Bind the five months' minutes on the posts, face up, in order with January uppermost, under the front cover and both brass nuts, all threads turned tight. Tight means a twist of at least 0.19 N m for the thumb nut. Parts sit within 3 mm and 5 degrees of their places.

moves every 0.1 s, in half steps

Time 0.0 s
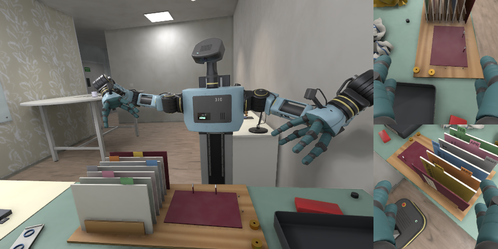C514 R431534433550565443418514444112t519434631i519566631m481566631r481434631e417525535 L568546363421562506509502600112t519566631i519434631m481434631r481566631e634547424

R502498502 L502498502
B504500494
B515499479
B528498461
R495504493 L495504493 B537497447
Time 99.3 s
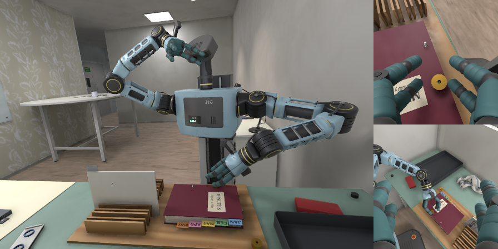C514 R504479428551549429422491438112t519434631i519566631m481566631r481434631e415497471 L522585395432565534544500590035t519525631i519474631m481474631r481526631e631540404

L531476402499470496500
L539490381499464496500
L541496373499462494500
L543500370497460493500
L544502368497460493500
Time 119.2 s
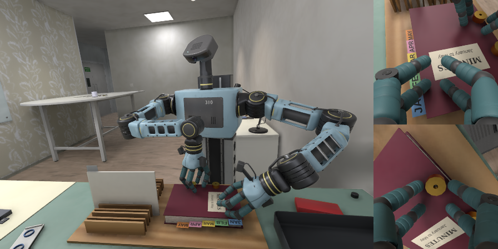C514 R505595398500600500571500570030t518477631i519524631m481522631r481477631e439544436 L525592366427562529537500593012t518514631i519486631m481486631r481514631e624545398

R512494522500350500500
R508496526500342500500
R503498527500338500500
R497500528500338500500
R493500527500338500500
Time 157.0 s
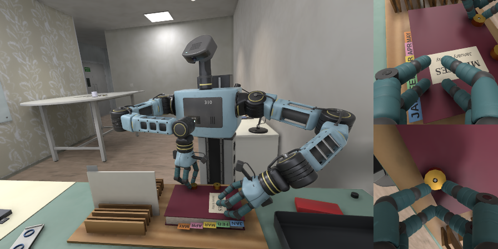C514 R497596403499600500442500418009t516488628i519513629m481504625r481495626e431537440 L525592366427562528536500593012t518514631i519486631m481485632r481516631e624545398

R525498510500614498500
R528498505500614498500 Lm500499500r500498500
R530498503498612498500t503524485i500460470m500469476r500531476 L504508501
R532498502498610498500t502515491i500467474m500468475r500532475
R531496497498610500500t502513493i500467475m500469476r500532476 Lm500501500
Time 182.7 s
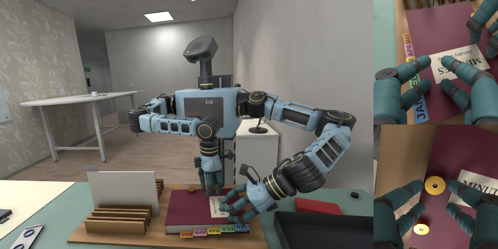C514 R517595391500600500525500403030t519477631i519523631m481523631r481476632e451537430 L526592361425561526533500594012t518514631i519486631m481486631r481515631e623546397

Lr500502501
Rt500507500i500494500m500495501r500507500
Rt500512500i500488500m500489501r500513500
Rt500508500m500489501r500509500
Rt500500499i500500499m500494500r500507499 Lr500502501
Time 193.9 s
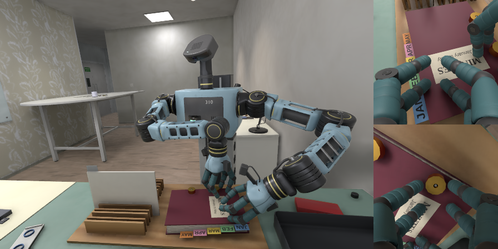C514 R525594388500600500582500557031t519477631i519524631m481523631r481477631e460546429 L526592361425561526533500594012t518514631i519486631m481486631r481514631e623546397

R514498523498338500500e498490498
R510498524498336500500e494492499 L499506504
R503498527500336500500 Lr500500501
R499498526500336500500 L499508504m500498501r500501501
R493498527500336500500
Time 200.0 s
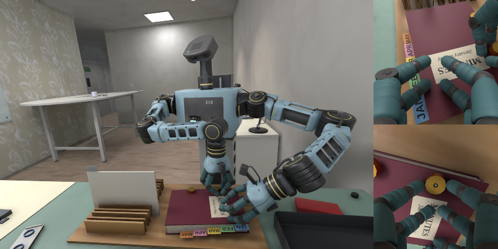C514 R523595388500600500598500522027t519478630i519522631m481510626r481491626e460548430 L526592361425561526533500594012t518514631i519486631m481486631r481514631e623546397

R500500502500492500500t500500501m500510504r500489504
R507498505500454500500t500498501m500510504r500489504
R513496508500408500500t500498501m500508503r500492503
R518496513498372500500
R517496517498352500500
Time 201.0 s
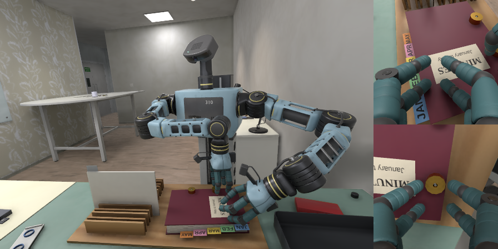C514 R527594393500600500483500599030t519477631i519523631m481523631r481476631e459543429 L526592361425561526533500594012t518514631i519486631m481486631r481514631e623546397

R490500525500342500500e481496503
R484500522500342500500
R480500519500342500500
R477500514500342500500
R476498510500342500500
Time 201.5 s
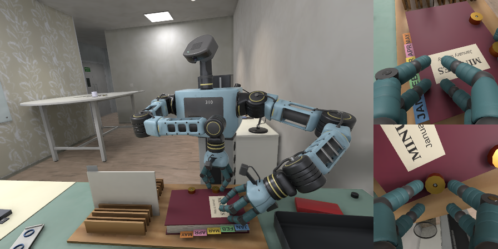C514 R523594397500600500406500534030t519477631i519523631m481523631r481476631e455542430 L526592361425561526533500594012t518514631i519486631m481486631r481514631e623546397

R475500504500342500500
R476500500500340500500
R475502494500342500500
R477504490500350500500
R485504491500388500500
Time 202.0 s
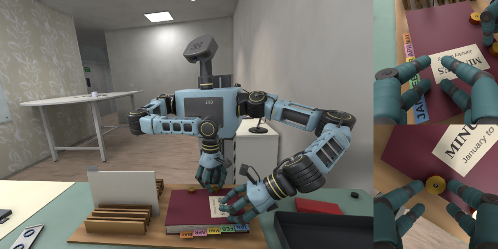C514 R519595396500600500423500437030t519477631i519523631m481523631r481476631e451539430 L526592361425561526533500594012t518514631i519486631m481486631r481514631e623546397

R491502494
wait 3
Lm500493502
hold
hold
Rt500506500i500494500m500495500r500506500 Lr500506502
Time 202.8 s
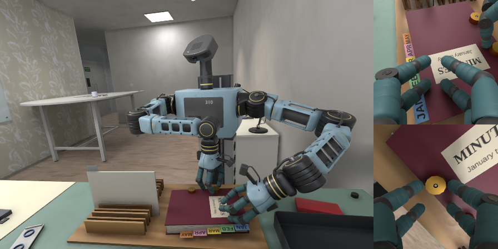C514 R518595395500600500436500423030t519477631i519523631m481523631r481476631e450538430 L526592361425561526533500594012t518514631i519486631m481486631r481514631e623546397

Rt500512500i500488500m500489500r500512500
Rm500489500
Rt500508497i500487495m500488496r500512496
R498502500t500519489i500469482m500474484r500526484
Rt500529481i500456467m500464472r500536472
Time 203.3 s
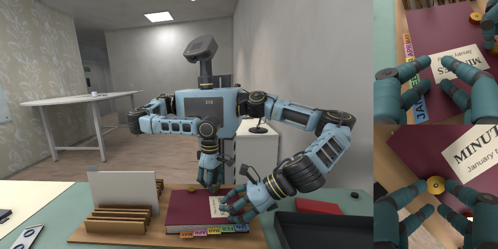C514 R518595395500600500436500423019t519482631i519518631m481506627r481494627e450538430 L526592361425561526533500594012t518514631i519486631m481486631r481514631e623546397

R500500500500502500500m500471477r500529477
R502500502500516500500t500532482i500455467m500469476r500530476
R503498505500534500500
R507498507500562500500r500531476
R510498510500586500500
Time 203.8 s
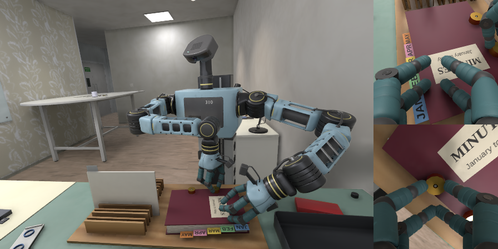C514 R519595396500600500426500433018t519483630i519517631m481505626r481495626e451539430 L526592361425561526533500594012t518514631i519486631m481486631r481514631e623546397

R515498509500606500500e513514498
R517500507500618500500
R519500505500620498500 Lm500494503
R518498503498618498500
R516498499498610500500
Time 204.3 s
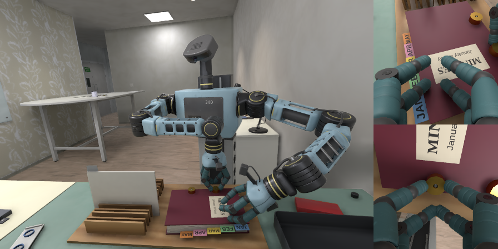C514 R522595397500600500400500501018t519483630i519517631m481505626r481495626e453541430 L526592361425561526533500594012t518514631i519486631m481486631r481515631e623546397

R515498497500602500500 Lm500494502r500505502
R513498496500592500500
R511498496500584498500 L497506504
R509498494498576500500i500455466m500469475r500531475
R509498494498570500500 Lr500504502
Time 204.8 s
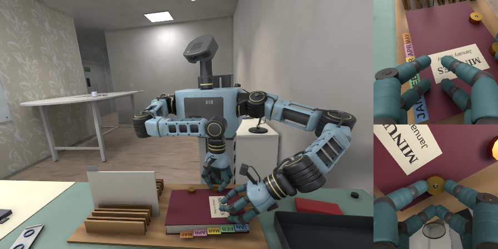C514 R525595396500600500419500558018t519483630i519517631m481505626r481495626e456542429 L526592361425561526533500594012t518514631i519486631m481486632r481515632e623546397

R507498493498564500500 Lr500504501
R505498495500560500500 L499508504m500494501r500503501
R505498495500558498500
R505498495500556500500
R503498494498546500500 Lr500503501
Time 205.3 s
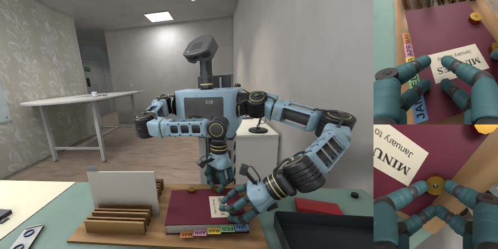C514 R526595395500600500445500584018t518483630i519517631m481505626r481495626e458543429 L526592361426561526533500594012t518514631i519486631m481485631r481515632e623546397

R503498496498536500500
R500498498498526500500
R500498498500522500500 Lm500495501
R500498498500520500500 Lr500503501
R500498498500520500500 Lm500496501
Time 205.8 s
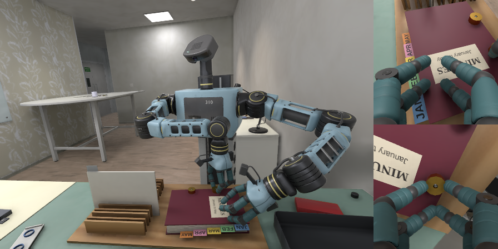C514 R526595394500600500466500594018t518483630i519517631m481505626r481495626e459543429 L526592361425561526533500594012t518514631i519486631m481485631r481514631e623546397

R500498498500520500500
R500498498500520500500
R500498498498520500500 Lr500503501
R500498498498520500500e504508501 Lr500503500
R500498498498520500500
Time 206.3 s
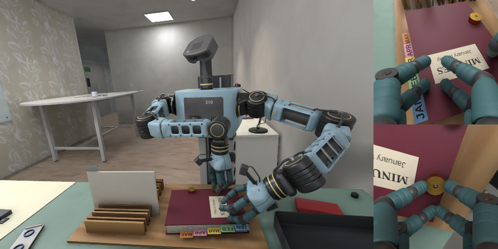C514 R527595393500600500476500597018t518483630i519517631m481505626r481495626e459543429 L526592361426561526533500594012t518514631i519486631m481485631r481514631e623546397

R500498498500522500500 Lm500497502
R501498496500532500500 Lr500502501
R499498496500540500500
R499498496498540500500i500455465 Lr500501501
R499498496498532500500
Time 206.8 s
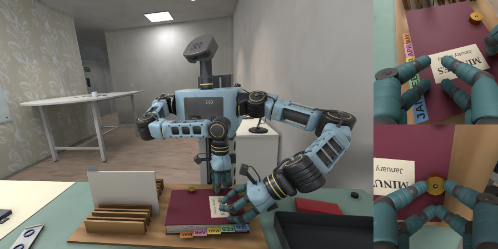C514 R527595392500600500495500600018t518483630i519517631m481505626r481495626e460544429 L526592361425561526533500594012t518514631i519486631m481486631r481515631e623546397

R498498498500526500500
R498498498500522500500 Lr500500501
R500500502500496500500 Lm500497501
Lr500500501
Lr500500499
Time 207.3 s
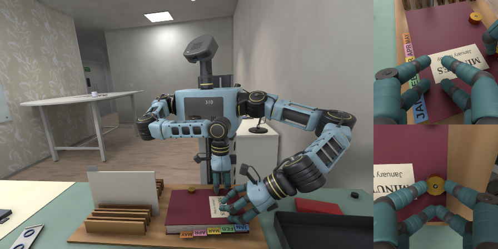C514 R527595392500600500504500600018t518483630i519517631m481505626r481495626e460545429 L526592361425561526533500594012t518514631i519486631m481485632r481515632e623546397

hold
hold
R498498500500508500500
R498498500500516500500 Lr500499500
R498500498500522500500
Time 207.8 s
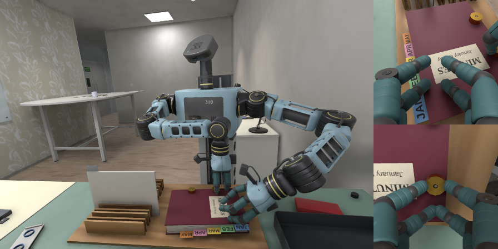C514 R527595392500600500505500600018t519483630i519517631m481505626r481495626e460545429 L526592361425561526533501594012t518514631i519486631m481486631r481515631e623546397

R498500498498524500500
R498500498498518500500
hold
Lm500498501
R500498502500504500500t501531483i499455464
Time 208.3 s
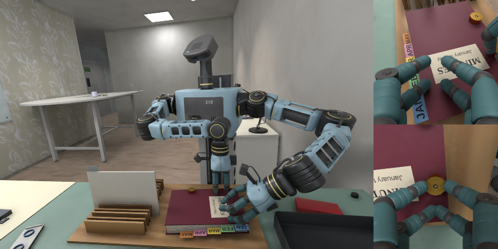C514 R527595392500600500515500599018t518483630i519517631m481505626r481495626e460545429 L526592361425561526533501594012t518514631i519486631m481486631r481514631e623546397

hold
Lr500499501
Rt501524489i499463476m500475483r500525483
Rt500509497i500486494m500491495r500509495
Rt500499500i500501500m500501500r500499500 Lr500499500
Rt500497500i500503500m500503500r500497500
Rt500496500i500505500m500504500r500496500
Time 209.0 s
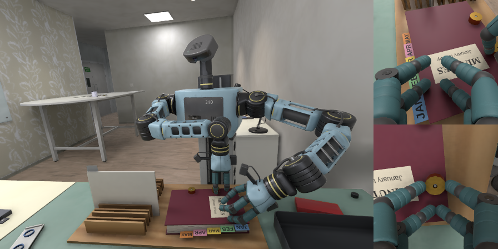C514 R527595392500600500516500599024t518480630i519520631m481508627r481492627e460545429 L526592361425561526533500594012t518514631i519486631m481485631r481514631e623546397

Rt501493500i500507500m500512502r500487502 Lm500499500
R498500500t501493500i500505500m500514503r500486503
Rt501498500m500513503r500487503
R498498500t500498500i500504500m500511502r500489502 L498506502t500505500i500494500m500493500r500506500
R500486502t500499501m500508502 L500498500t500514500i500486500m500483500r500516500
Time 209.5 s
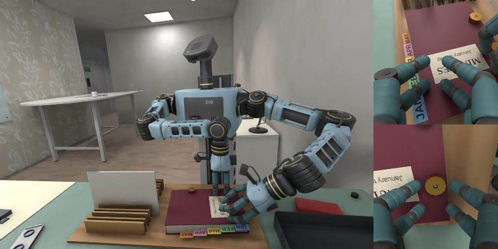C514 R527595391500600500516500599037t519473630i519526631m481524630r481476630e460545429 L526592361426561526533500594018t518517631i519483631m481485630r481514631e623546397

R500468502r500495501 L504486501m500480500r500519500
R500436502 L511464498m500480500r500519500
R499406504e501446492 L515438497m500491500r500508500
R499382504m500501500e499412492 L521414496m500502500r500499500
R499376506r500499500e503400494 L525398494m500506501r500496500e508482503
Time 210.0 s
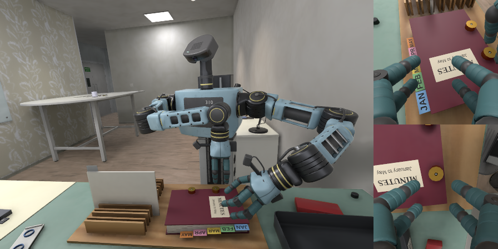C514 R527580391500600500516500599039t519472631i519528631m481527631r481473631e460537428 L529583360426562526533500595040t518528631i519472631m481468631r481531631e625543398

R499394504e504406499 L528396493m500505500e510470504
R499422504e504424503 L525406494m500503500r500498500
R500454502 L519426495
R500476502 L513448498
hold
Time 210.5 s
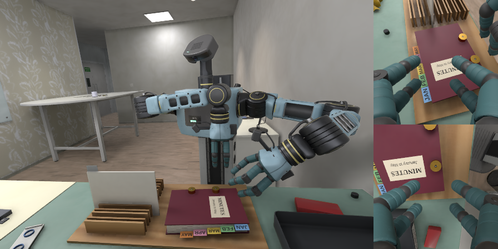C514 R527568391500600500516500599040t519472631i519528631m481528631r481472631e460524428 L533567358426562526533500594040t518528631i519472631m481471631r481529631e627539399

L504486501
hold
hold
hold
hold
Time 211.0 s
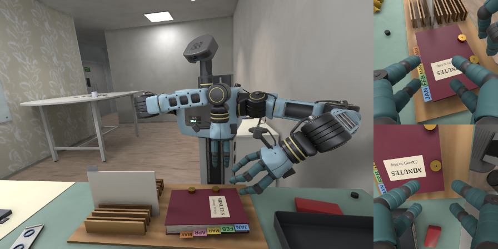C514 R527568391500600500516500599040t519472631i519528631m481528631r481472631e460523428 L533566358426562526533500594040t518528631i519472631m481471631r481528631e627538399

hold
hold
hold
hold
hold
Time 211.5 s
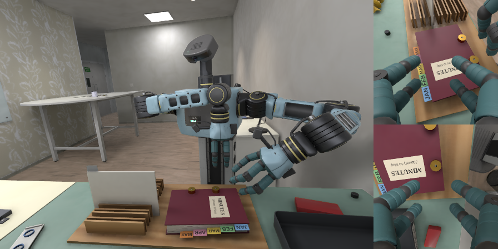C514 R527568391500600500516500599040t519472631i519528631m481528631r481472631e460523428 L533567358426562526533500594040t518528631i519472631m481471631r481528631e627538399

hold
hold
hold
hold
hold
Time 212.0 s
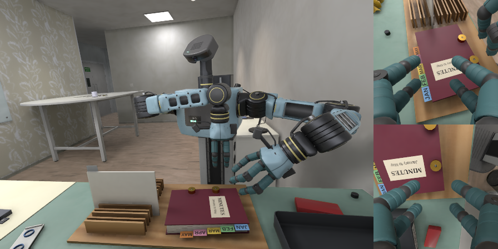C514 R527568391500600500516500599040t519472631i519528631m481528631r481472631e460523428 L533567358426562526533500594040t518528631i519472631m481471631r481528631e627538399

done
